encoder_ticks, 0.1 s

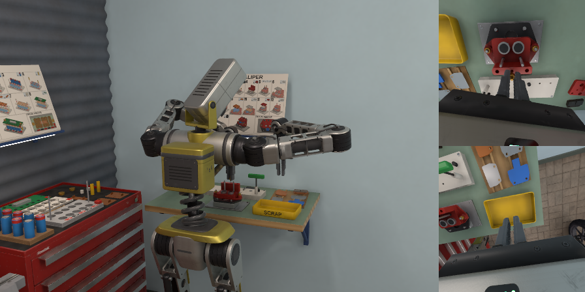R joints 113 70 -100 137 -83 89 -116, 322 -237 181, 14 1 -99, 4 -100 0, 9. L joints 113 15 -113 108 -73 68 72, 365 16 124, 0 0 -100, 22 97 0, 10. Torso joints 475. Base. Camera -1371 -723 651, 89 41 -20, 41 -91 -1
3332,2845,910,3609,1100,3057,731,9,3331,2221,760,3277,1218,2824,2867,10,475,0,0,2048

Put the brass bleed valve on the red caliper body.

3332,2845,910,3609,1100,3057,731,9,3327,2221,756,3280,1211,2819,2871,0,475,0,0,2048
